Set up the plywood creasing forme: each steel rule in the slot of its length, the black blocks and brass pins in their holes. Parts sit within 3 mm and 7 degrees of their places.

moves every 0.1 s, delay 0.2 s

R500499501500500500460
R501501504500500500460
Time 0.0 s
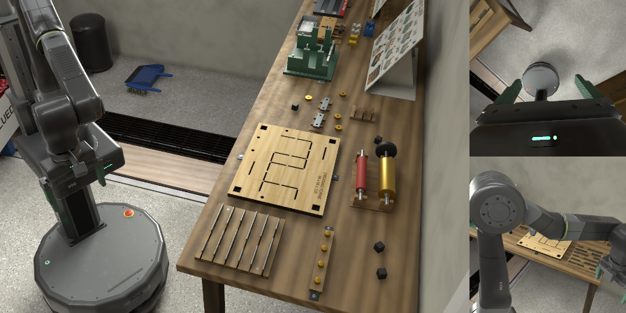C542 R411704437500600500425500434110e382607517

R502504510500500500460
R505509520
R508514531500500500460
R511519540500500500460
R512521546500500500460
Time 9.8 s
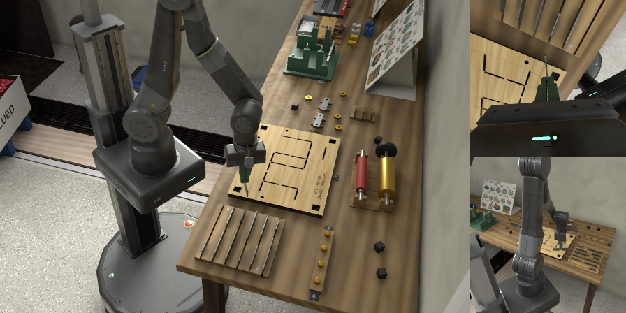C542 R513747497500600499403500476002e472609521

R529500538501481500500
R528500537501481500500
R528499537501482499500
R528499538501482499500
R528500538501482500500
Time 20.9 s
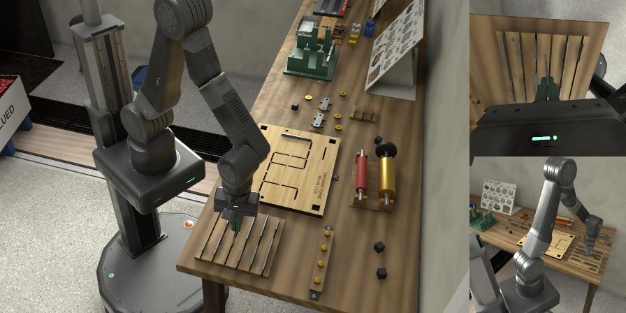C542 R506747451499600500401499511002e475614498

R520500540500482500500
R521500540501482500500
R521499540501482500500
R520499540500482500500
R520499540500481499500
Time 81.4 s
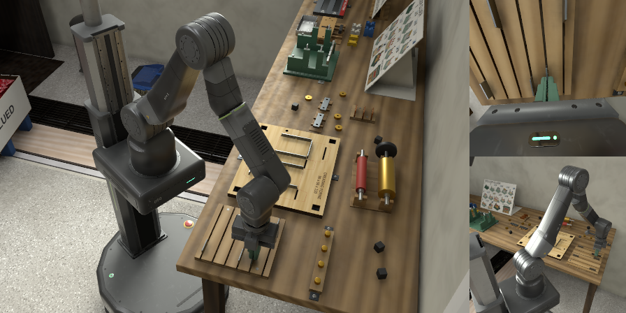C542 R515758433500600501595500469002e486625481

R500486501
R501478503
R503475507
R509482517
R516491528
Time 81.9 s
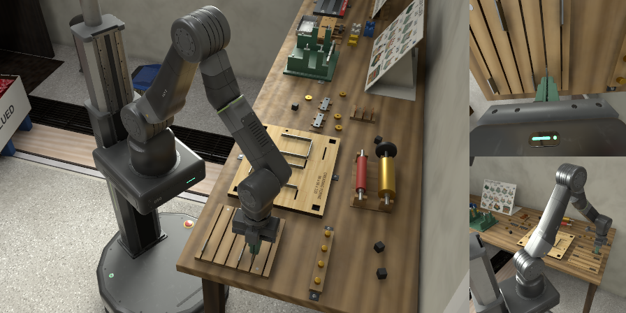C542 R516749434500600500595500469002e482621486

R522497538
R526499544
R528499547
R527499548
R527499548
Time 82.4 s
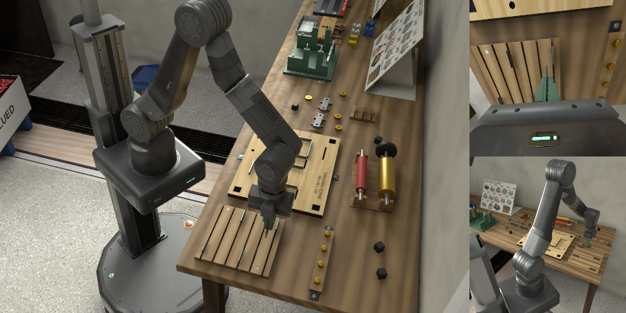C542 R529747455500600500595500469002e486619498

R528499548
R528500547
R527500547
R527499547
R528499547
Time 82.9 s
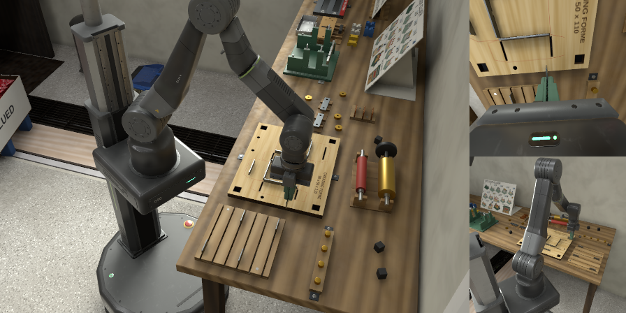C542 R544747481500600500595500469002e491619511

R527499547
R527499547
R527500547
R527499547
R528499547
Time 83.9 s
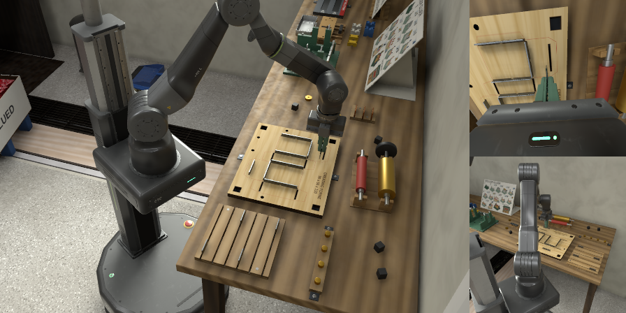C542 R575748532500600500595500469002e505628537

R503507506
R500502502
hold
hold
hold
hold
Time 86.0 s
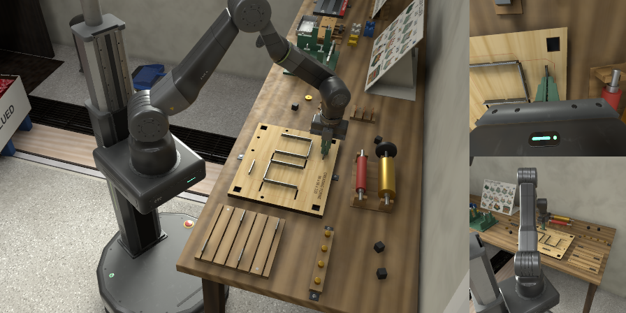C542 R577758535500600500595500469002e511634539

hold
R498501500500500500516
hold
hold
hold
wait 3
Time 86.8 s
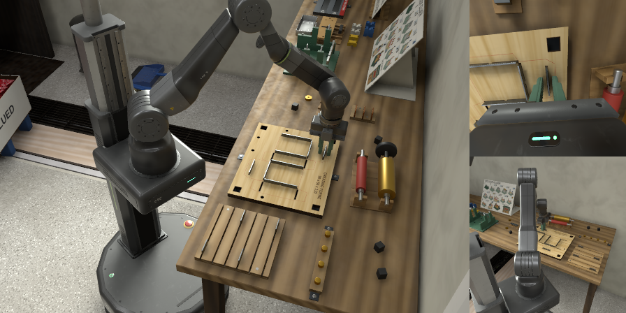C542 R577759536500600500595500469018e512634539

hold
R499493499
R498486498
R494479492
R489478483
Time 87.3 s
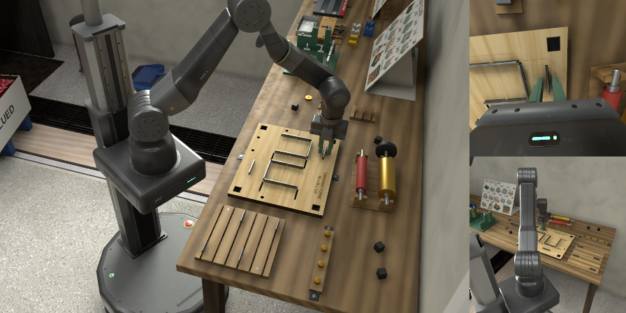C542 R577756535500600500595500469018e510632539

R483484471
R477493462
R474498456
R473499453
R472499452
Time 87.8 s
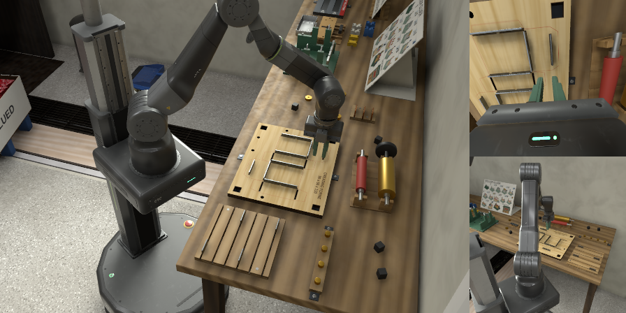C542 R567749518500600501595500469018e502625530

R471499453
R471499453
R472499453
R472500453
R472499453
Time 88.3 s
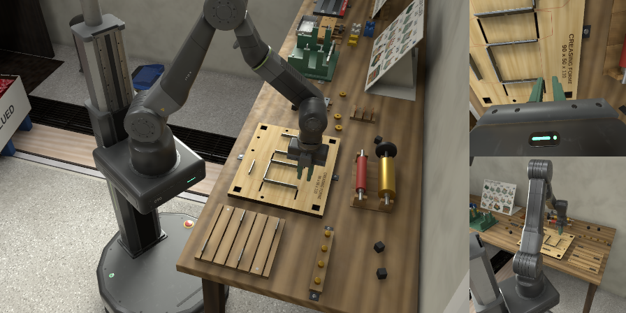C542 R552749492500600501595500469018e496621516

R472499453
R472499454
R474500458
R477500463
R483502474
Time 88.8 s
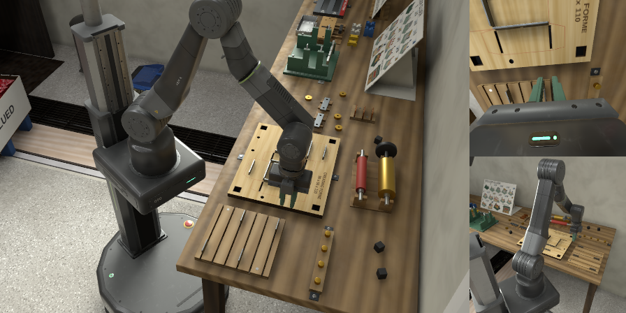C542 R537749467500600501595500469018e490620503

R490504485
R495503493
hold
hold
hold
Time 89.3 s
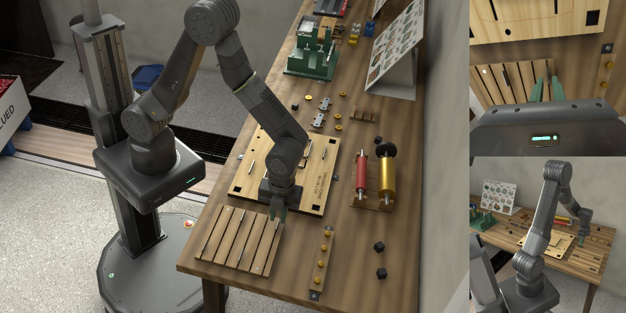C542 R532751458500600501595500469018e489620498

hold
hold
R499500502
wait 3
R499504500
R499508500
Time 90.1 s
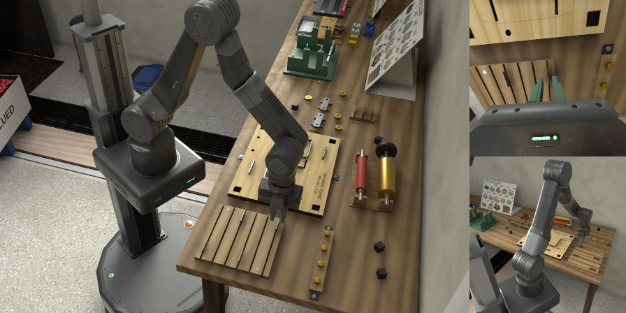C542 R532751459500600500595500469018e489620499

R500511500500499500500
R500512500
R499510501
R499506501
hold
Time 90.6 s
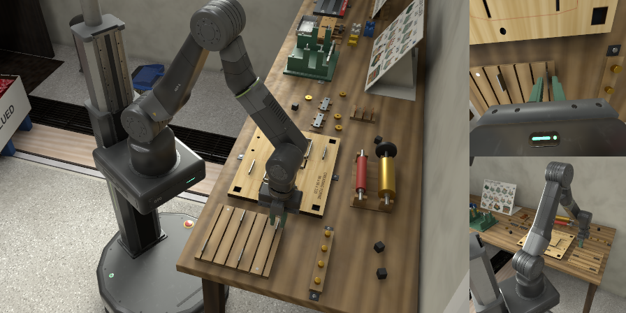C542 R532757458500600501595500470018e493623497

R499500500
R499500500500500500482
hold
hold
hold
hold
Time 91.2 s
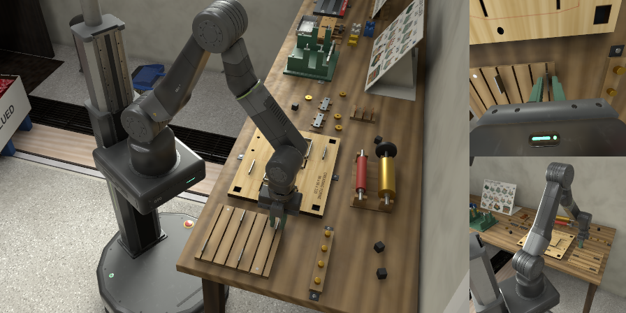C542 R533758458500600500595500470018e494624496

hold
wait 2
R499492500
R499485501
R500478504
R503475508
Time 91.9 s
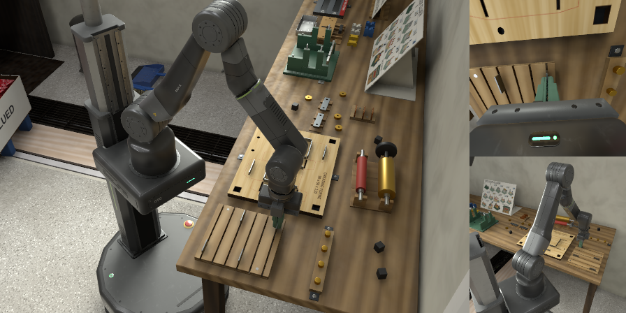C542 R532755458500600501595500470002e492622498

R509482517
R514492528
R520497539
R523499546
R523502545
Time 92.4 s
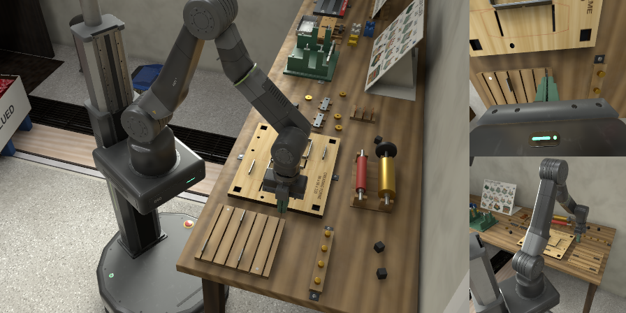C542 R538747468500600500595500470002e489619506

R520505539
R514508527
R508510517500501499500
R503507508
hold
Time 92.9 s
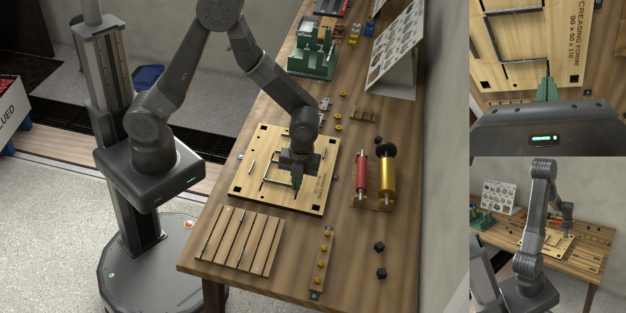C542 R548750488500600500595500470002e495621515

hold
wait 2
R499499499
hold
R498499499
hold
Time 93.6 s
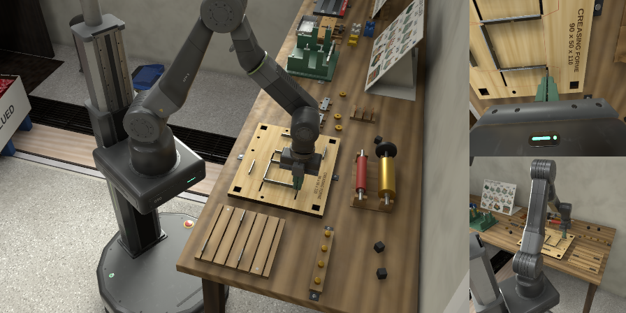C542 R549751489500600500595500469002e496621515

hold
hold
R499504500
R499508500
R499509500
R499508500
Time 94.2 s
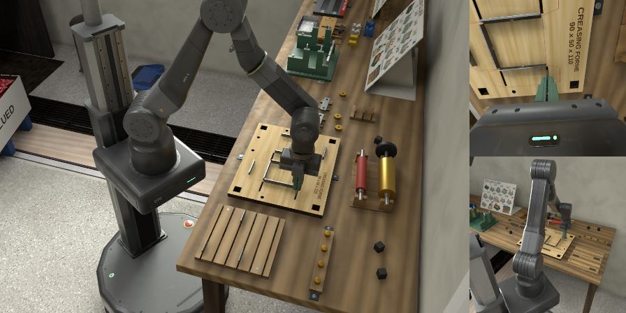C542 R549753489500600500595500469002e497622515

R499507500
R499507500
R499507500
R499505500
R499502500
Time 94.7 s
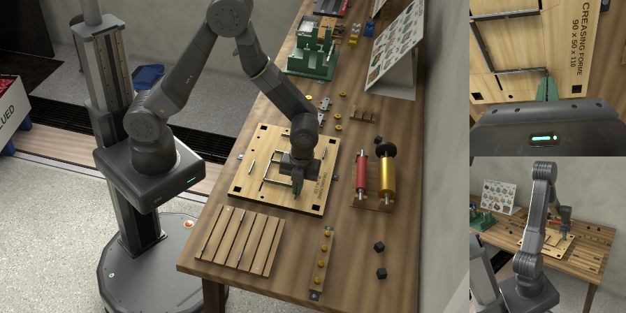C542 R549757489500600500595500469002e500624514

R499501500
hold
hold
R499501500500500500516
hold
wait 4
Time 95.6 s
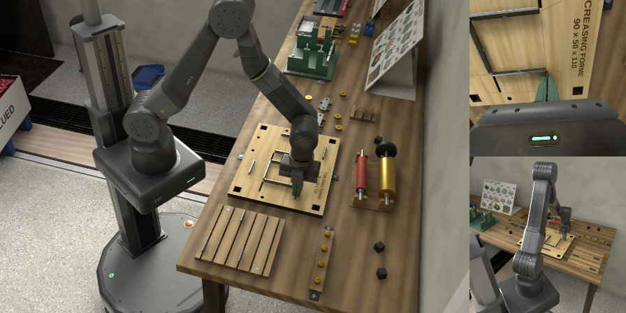C542 R549758489500600500595500469014e501625514

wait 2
R498494500
R498487499
R494480494
R489478487
R481484477
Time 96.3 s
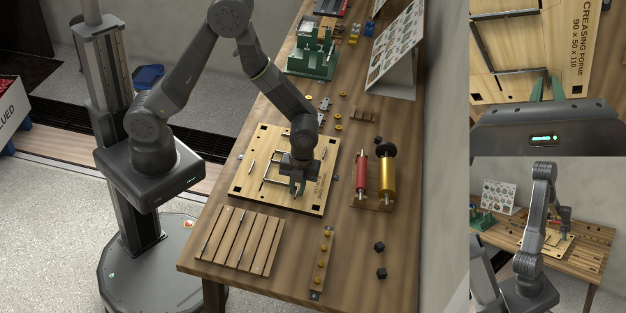C542 R549755489500600500595500469018e497622514

R475492469
R471497463
R469499460
R468499459
R467500459
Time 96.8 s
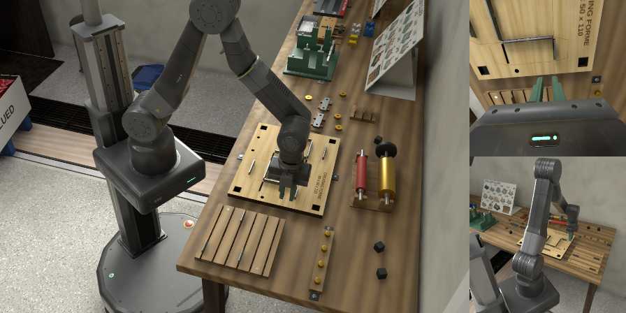C542 R537749473500600500595500469018e489618506

R468500459
R468499459
R468499459
R469500460
R472500464
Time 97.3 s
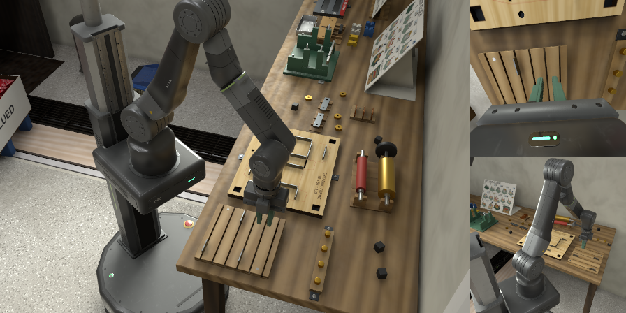C542 R519749450501600500595500469018e482618493

R476500470
R483502479
R489504488
R495503495
hold
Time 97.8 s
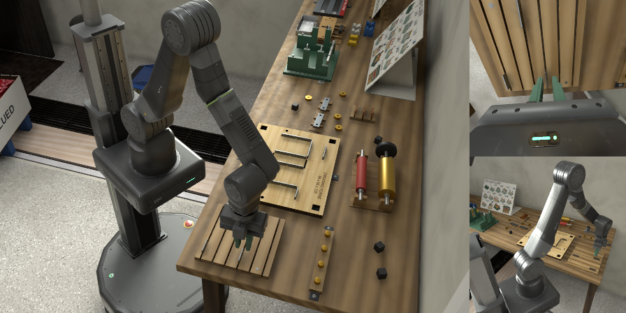C542 R507750433500600500595500469018e478620484

hold
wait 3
R500499502
hold
hold
hold
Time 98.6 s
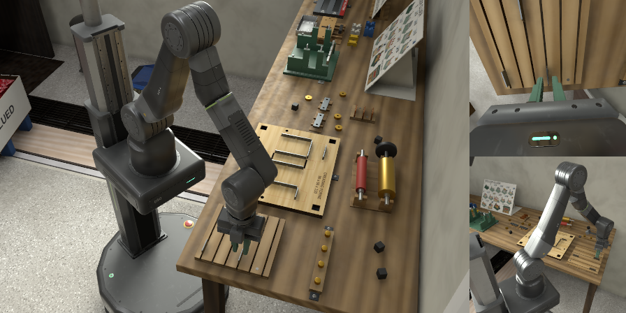C542 R506751433500600500595500469018e478620484

R499504501
R499509501
R499512501
R499512501
R499510501
R499506501
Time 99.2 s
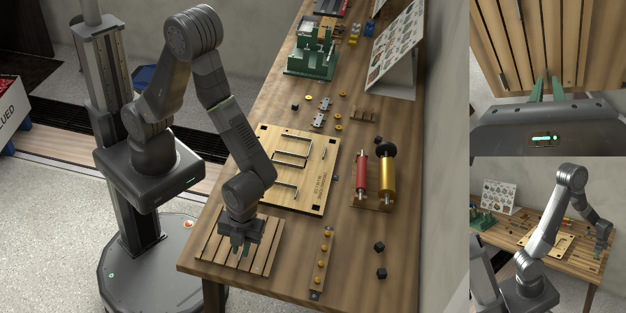C542 R506755433500600500595500469018e481622482

R499502500
hold
hold
R500500501500500500482
hold
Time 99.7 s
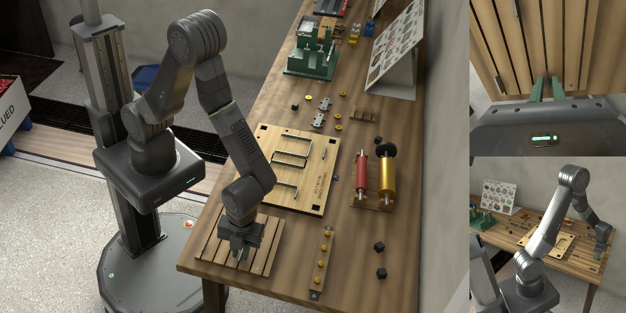C542 R506757433500600500595500469018e482623481

hold
hold
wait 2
R499493501
R499486501
R500479503
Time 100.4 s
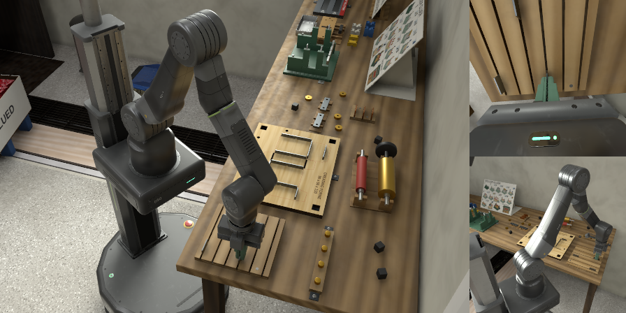C542 R506757433500600500595500469002e481623481

R501476507
R504482517
R507491528
R509496539
R511498547
